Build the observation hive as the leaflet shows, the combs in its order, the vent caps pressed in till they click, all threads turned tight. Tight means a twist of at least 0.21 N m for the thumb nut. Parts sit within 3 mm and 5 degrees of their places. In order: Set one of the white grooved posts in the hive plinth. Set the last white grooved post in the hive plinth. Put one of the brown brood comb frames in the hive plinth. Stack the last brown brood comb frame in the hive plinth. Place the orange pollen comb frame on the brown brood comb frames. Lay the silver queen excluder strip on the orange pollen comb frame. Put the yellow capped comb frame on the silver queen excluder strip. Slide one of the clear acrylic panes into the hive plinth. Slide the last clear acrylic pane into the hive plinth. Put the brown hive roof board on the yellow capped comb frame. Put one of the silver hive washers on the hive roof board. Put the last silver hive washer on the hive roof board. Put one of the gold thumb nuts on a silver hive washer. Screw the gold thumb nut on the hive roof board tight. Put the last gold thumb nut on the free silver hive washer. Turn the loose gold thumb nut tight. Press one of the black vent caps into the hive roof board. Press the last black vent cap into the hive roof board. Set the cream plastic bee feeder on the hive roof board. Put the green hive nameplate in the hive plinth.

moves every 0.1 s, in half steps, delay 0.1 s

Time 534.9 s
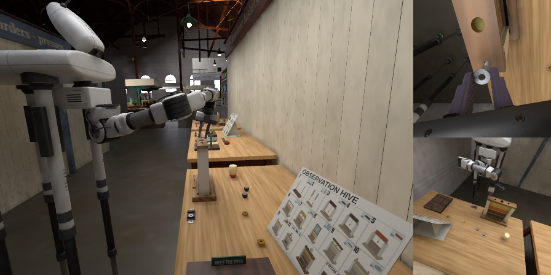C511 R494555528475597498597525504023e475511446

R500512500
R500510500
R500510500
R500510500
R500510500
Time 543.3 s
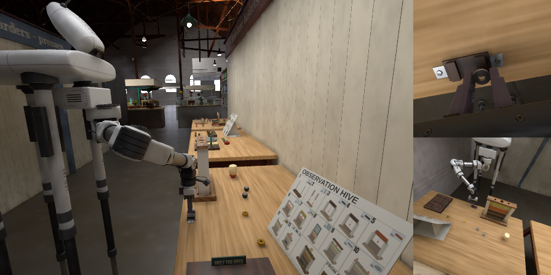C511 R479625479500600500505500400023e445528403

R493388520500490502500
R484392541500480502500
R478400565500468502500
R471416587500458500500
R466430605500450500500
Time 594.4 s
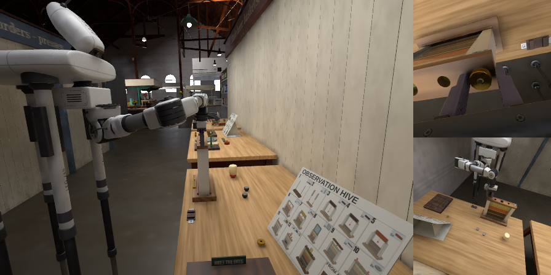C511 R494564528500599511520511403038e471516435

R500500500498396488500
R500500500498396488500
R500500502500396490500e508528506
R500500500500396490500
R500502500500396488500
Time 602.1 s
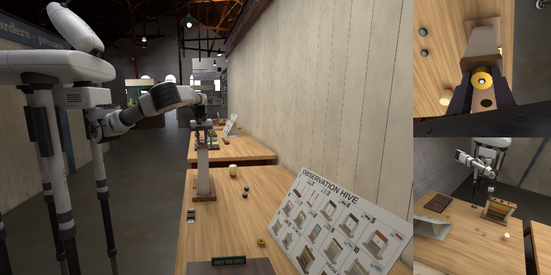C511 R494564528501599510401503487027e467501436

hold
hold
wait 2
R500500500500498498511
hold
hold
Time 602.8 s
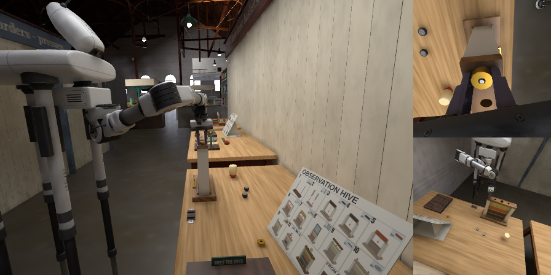C511 R494564528501599511401503484028e467501436

R500500500500490498500
R500500500498456496500
R500500500498418492500
R500500500500400488500
R500500500498396488500
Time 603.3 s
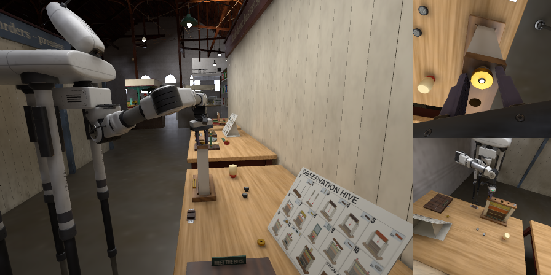C511 R494564528501599511422508438038e469506435

R500502500498396488500e510536496
R500502500498396488500
R502502500498396488500
R502502500498396488500
R500502500498396488500e508532500
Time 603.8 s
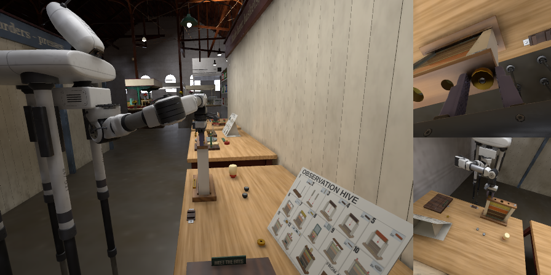C511 R494564528501599511509511401038e471514435

R500500500498396488500
R500500500498394490500
R500502500498394490500
R500500502500396488500
R500500502500396488500
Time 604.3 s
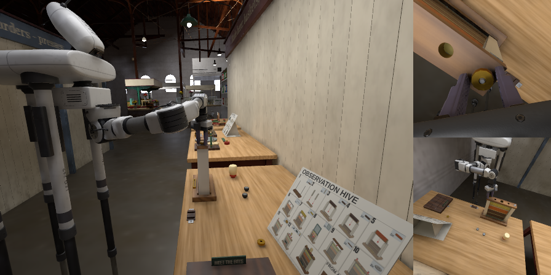C511 R494564528500599511583506444038e473519435

R500502500498396488500e506522506
R500500500498396488500
R500500500498396488500
R500500500498396488500
R500500500498396490500e506522508
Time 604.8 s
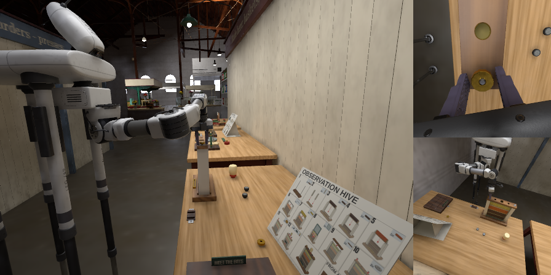C511 R494564529501599511588494546038e474525436

R500502498498404490462
R500502500500440494500
R500502498500478498500
hold
hold
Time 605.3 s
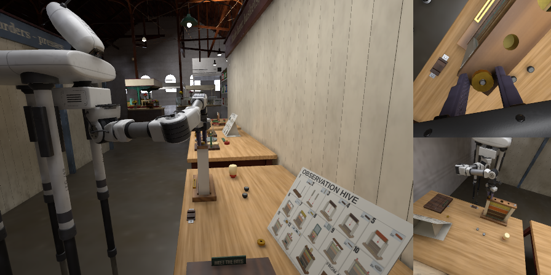C511 R494564528500599511558491581030e474528437

hold
hold
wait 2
R500502500500512500500
R500502500500522502500
R500500500500530502500
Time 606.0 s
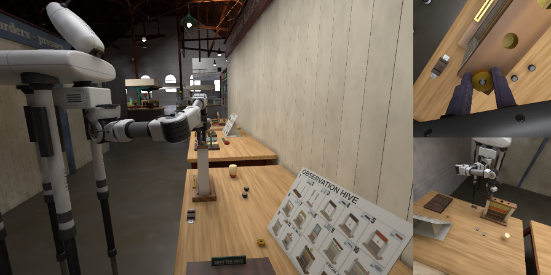C511 R494564528500600510563492578028e474528437

R502500500502530502500
R502500500502520502500
hold
R500500500
hold
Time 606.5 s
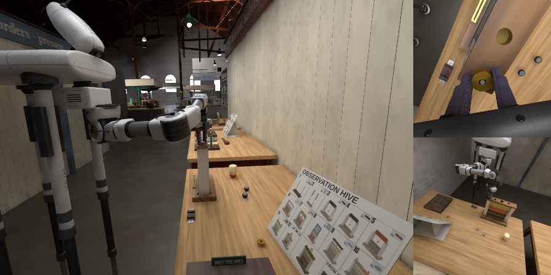C511 R494564528500600510572493569029e474527437

R500500500502504500516
hold
hold
hold
hold
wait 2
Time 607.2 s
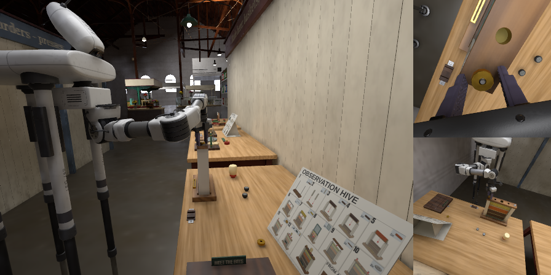C511 R494564528500599510573493568045e474527437

hold
R500478500
R504460492500502500500
R522482461498508500500
R541518428498516500503
R552542408498520502500
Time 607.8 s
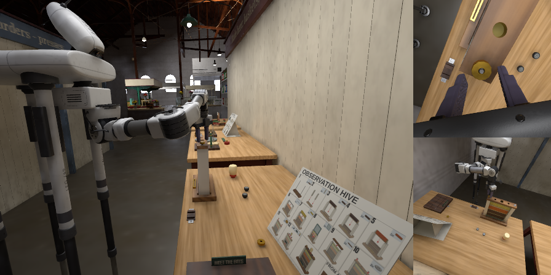C511 R497560523501600510576493565045e471526431

R554552400498520502500
R556556400496520502500
R556556398496520500500
R556554398496520500500
R556556398496522500503e467532465
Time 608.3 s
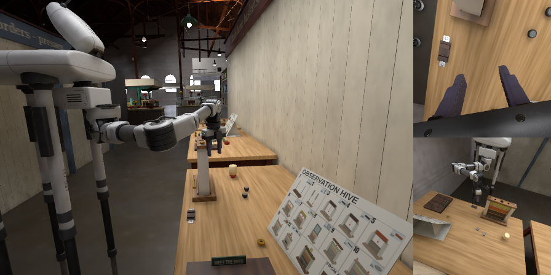C511 R511572499501600508586495551048e463532419

R556556400496522500500e471534471
R554556400496520502500
R554556398496520502500
R556554398496520500500
R556554400496520500500
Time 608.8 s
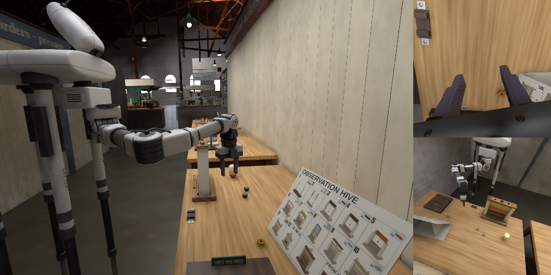C511 R527589469500600504595498531051e455540411

R556554400496520500503
R554556400496522500500
R554556400496522500504
R554562404496520500500
R549570414496518500500
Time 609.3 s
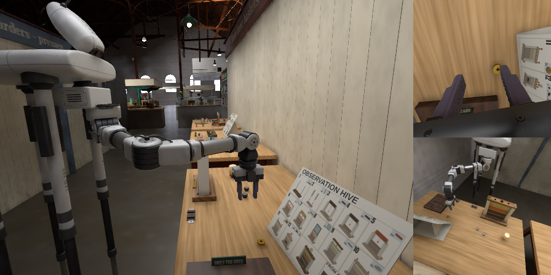C511 R542604441500600501599500512055e456545413

R536586437498512500500
R523596463498508498500
R511594484
R502578498
R500558504
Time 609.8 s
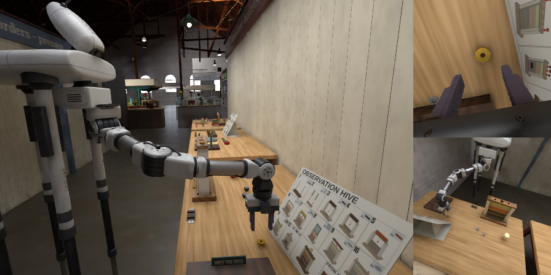C511 R549625429500600500600500503055e460553419

R500538502
R502520502
R502506500500500500500
hold
hold
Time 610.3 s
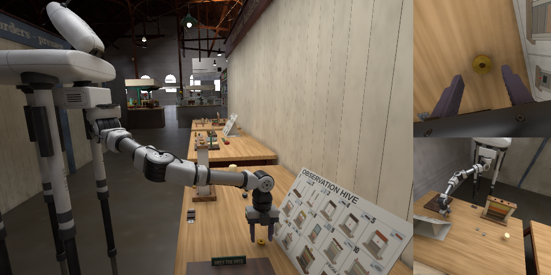C511 R549635429500600500600500503055e461557422

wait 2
R500502502
R500506504
R502508506
R502510506
R502510506
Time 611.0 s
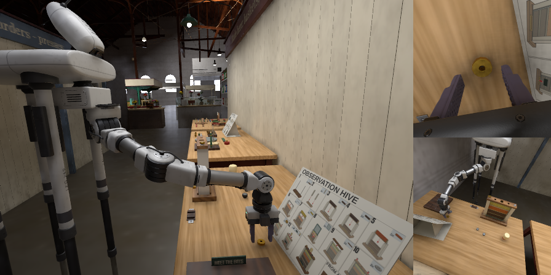C511 R549636430500600500600500503055e461558423

R502510506
R502510504
R502510502
R500510500
R500510500
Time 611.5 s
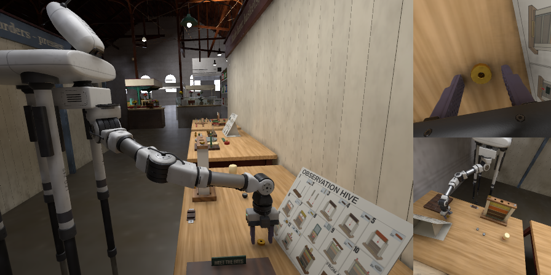C511 R550639431500600500600500503055e462559424

R500510500
R500510500
R500508500
R500504500
hold
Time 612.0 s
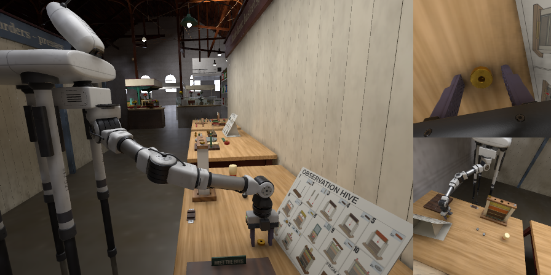C511 R550641431500600500600500503055e462560425

R500500500500500500460
R500500500500500500460
R500500500500500500460
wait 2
R500500500500500500460
R500500500500500500469
hold
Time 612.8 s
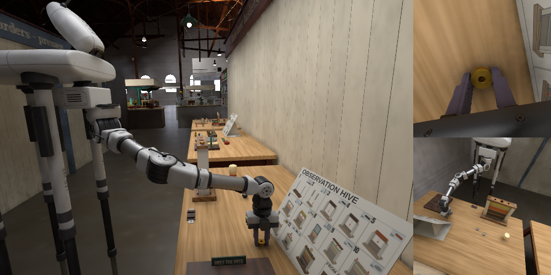C511 R550641431500600500600500503027e462560425

hold
hold
R500476500
R500450508e493486484
R496436540
R491438578
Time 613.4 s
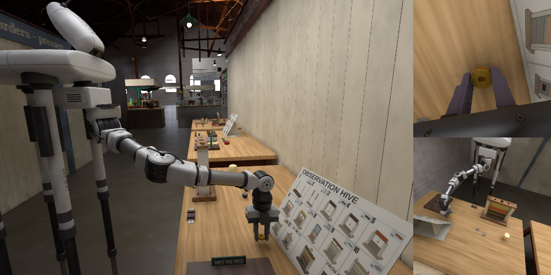C511 R549634433501600500600499503027e461558423

R490438602
R488438610
R488438616502500500500
R488438616
R488438614
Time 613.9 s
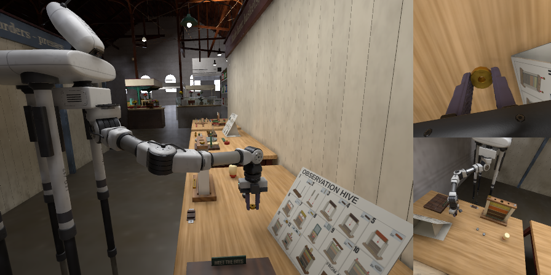C511 R546615464501600500600499503027e464551424

R488438614
R484438615
R482438613e530476543
R478438611e530480547
R476438611
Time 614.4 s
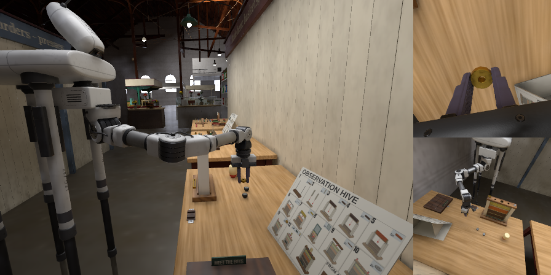C511 R541599495500600500600500503027e473544435

R472438611
R466438611
R462438609
R460438607
R456438604
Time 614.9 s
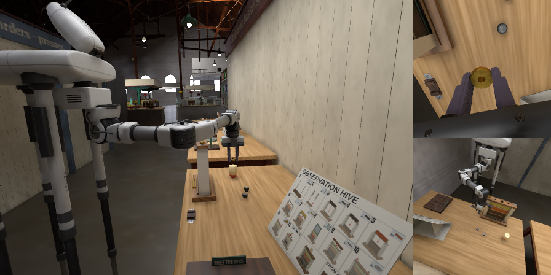C511 R532582524500600500600500503027e480535451

R452438604502500500500
R450438604
R446440602e509452570
R442440600e505442574
R440440598e501452576
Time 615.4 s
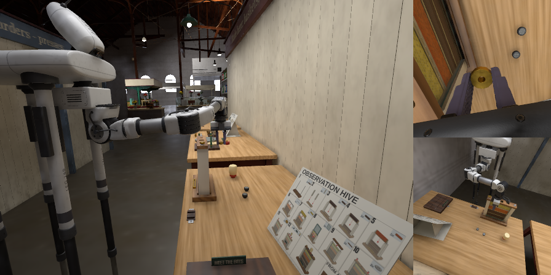C511 R517565552501600500600499503027e483523470

R438440598
R438440598e489446580
R438440598e483442585
R438438596e479454587
R438444594
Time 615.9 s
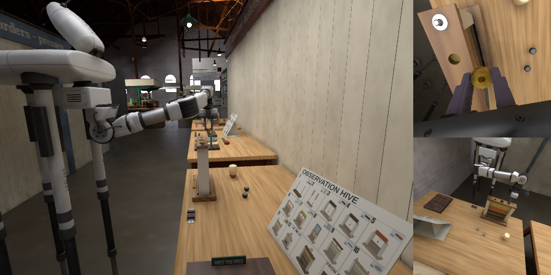C511 R501549578500600500600500503027e480510492

R445456588
R462498561
R479540533
R494552512
R498540504
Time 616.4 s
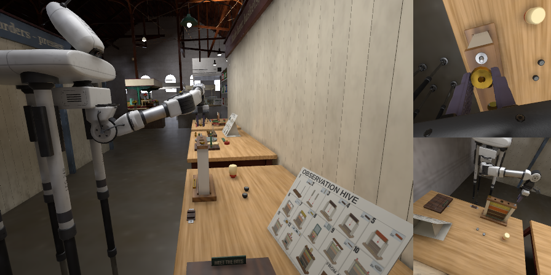C511 R492549592500600500600500503027e476509505

R500520500
R500506500
hold
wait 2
R500504498
R502508498
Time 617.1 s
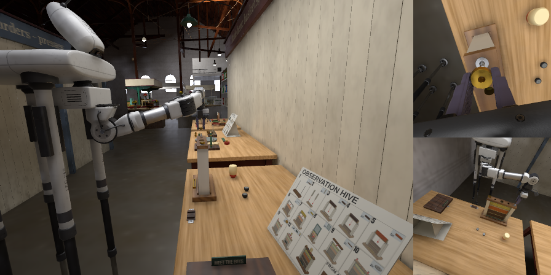C511 R492553592500600501600500504027e477512504

R502510498
R500510500
R500510500
R500510500
R500510500
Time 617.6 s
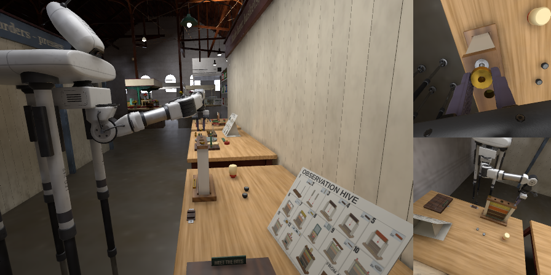C511 R492556592500600501600500504027e478513504

R500510500
R500510500
R500510500
R500510500
R500510500
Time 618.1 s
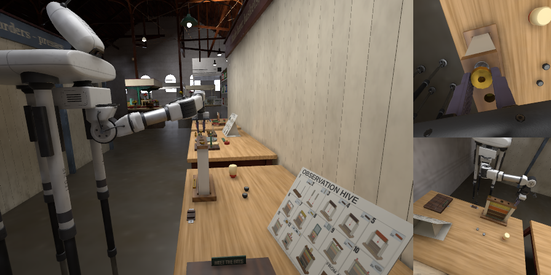C511 R492559592500600501600500503027e478514504

R500510500
R500510498
R500510498
R500510500
R500510500
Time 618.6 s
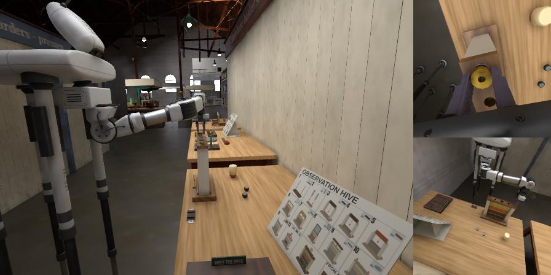C511 R492562592500600501600500503027e479516503

R500510500
R500500500
hold
hold
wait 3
R500500500500542500500
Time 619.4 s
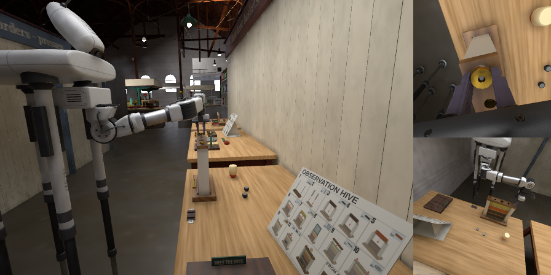C511 R492562592500600501600500503027e479516503

R500500500500584500500
R500500500500600502500
R500500500500600502500
R500500500500600500500
R502500500500600500500
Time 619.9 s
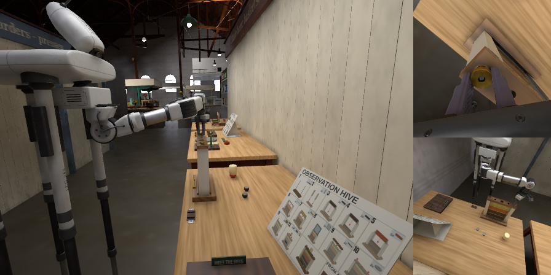C511 R491562592500600500574500433027e478514503

R502500500500602502500
R502500500500602500500
R502500500500600500500
R504500500500600500500
R504500498500602500500
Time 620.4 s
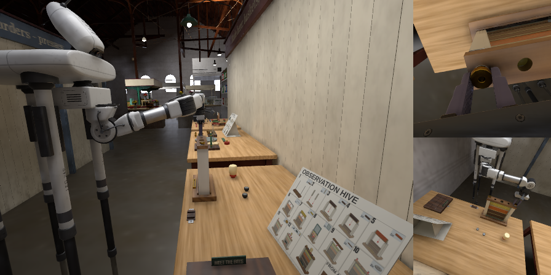C511 R491562593500600500499500400027e477511504

R504500498500602500500
R504500498500602500500
R504500498500600500500
R504500496500600500500
R504500496500594500500
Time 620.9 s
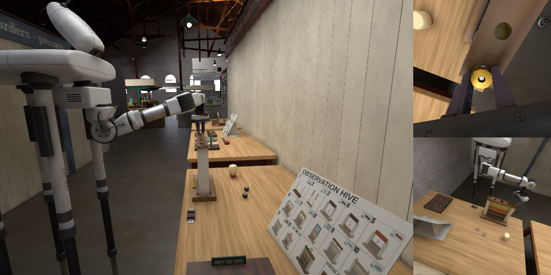C511 R491562593500600500413500450027e476507504

R504500496500560500500
R502500496500522500500
hold
hold
R500500500500500500500
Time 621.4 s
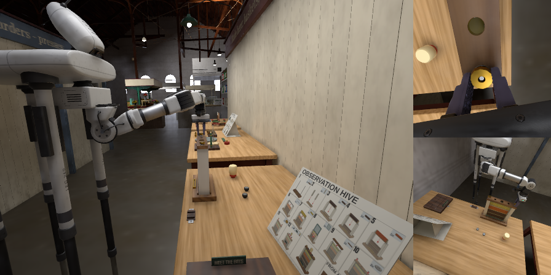C511 R492562593500600500401500484027e476506504

hold
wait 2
R502500496500498500511
hold
R502500494
R500500496500492500500
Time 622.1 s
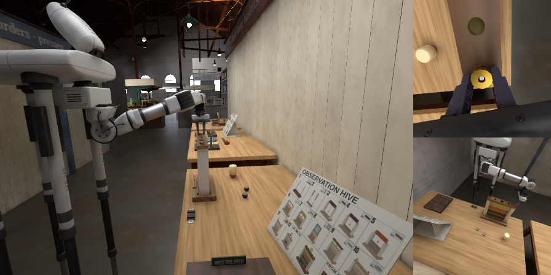C511 R492562593500600500401500484038e476506504

R500500500500456500500
R500500502500418500500
R500500500500398500500
R500500500500394500500
R500500500500396500500
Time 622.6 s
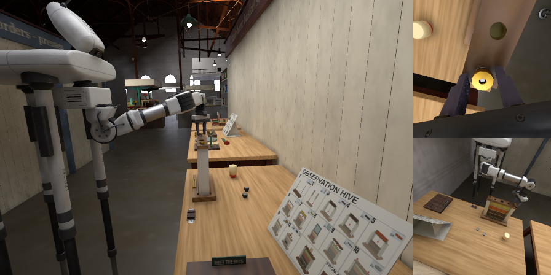C511 R492562593500600500422500437038e476508504

R500500500500396500500
R500500500500396498500
R500500500500396498500
R500500500500394500500
R500500500500394500500
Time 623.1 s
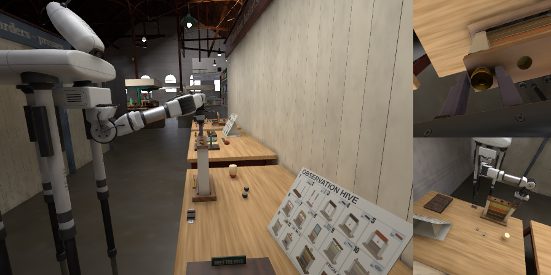C511 R492562593500600500518500402038e477512504

R500500500500396500500
R500500500500396500500
R500500500500396500500
R500502500500396500500
R500500500500394500500
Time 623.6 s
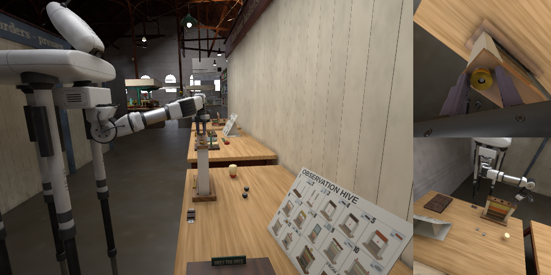C511 R492562593500600500592500460038e478514504

R500500500500394498500
R500500500500396498500
R500500498500396500500
R498500500500396500500
R498500500500394500500e502512500
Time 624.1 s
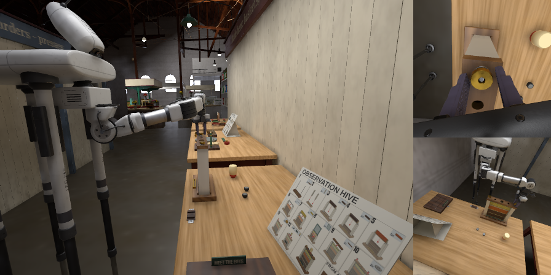C511 R492562593500600501589500546038e478516504

R500500500500394500500
R502500500498396500500
R500500500500396500500
R498500500500396500500
R500500498500396500500
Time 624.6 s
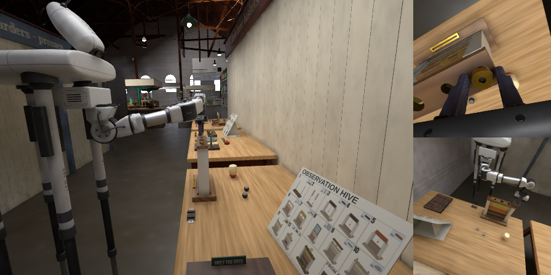C511 R492562593500600501511499599038e479518504

R500500500500394500500
R500502500500394498500
R500500500500402498462
R500500500500440500500
R500500500500478500500
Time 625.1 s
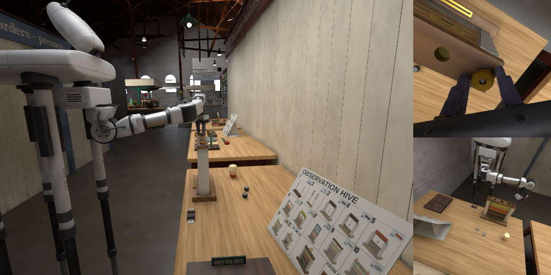C511 R492562593500600501425499566038e479519504

hold
hold
hold
hold
R500500498500544500500
R500500498500588500500e502504502
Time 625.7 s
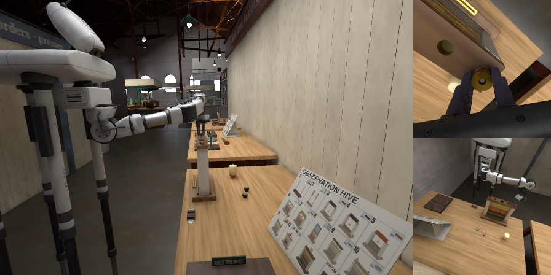C511 R492562593500600501419499558027e479520504

R502500498500604500500
R502500498500606500500
R502500498500606500500
R502500498500606502500
R502500498500608502500
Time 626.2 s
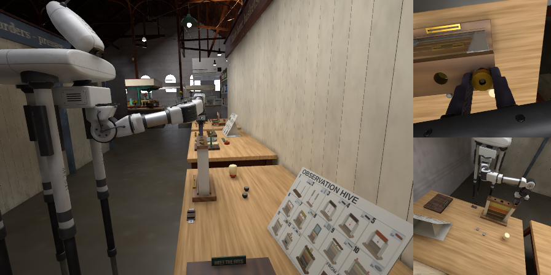C511 R492562593500600501504499600027e479519504

R502500498500608500500
R502500496500606500500
R502500496500606500500
R502500496500606500500
R502500496500606500500
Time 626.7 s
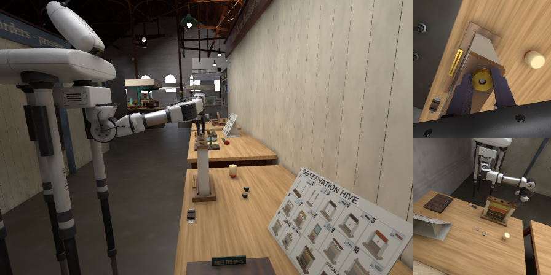C511 R492562593500600501580500560027e479517504

R500500496500606500500
R500500496500606500500
R500500496500606500500
R500500496500606500500
R500500496500606500500
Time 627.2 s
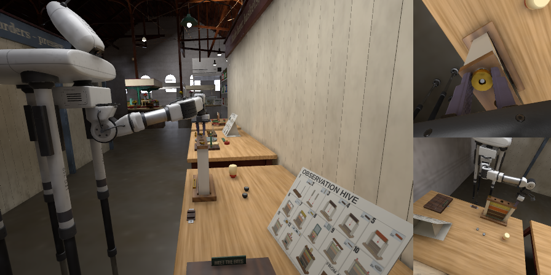C511 R492563593500600500590500457027e478514504

R500500496502606500500
R498500496502606500500
R498500496500606502500
R498500496500606502500
R498500496500606502500
